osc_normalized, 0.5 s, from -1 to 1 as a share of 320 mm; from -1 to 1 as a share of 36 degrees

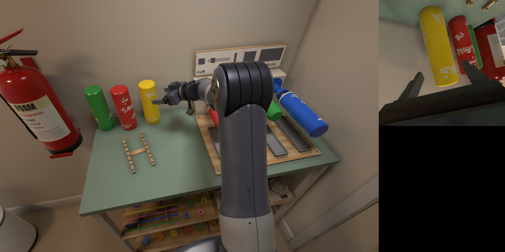R 702 118 175, 59 69 -42, -77 64 -3, 88. Base. Head -12 44. Camera 22 136 637, 70 -15 -70, -21 -98 0

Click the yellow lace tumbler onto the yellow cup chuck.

[0.009, 0.015, -0.009, 0.019, 0.008, -0.009, -0.59, 0.000, 0.000, 0.000, 0.000, 0.000]
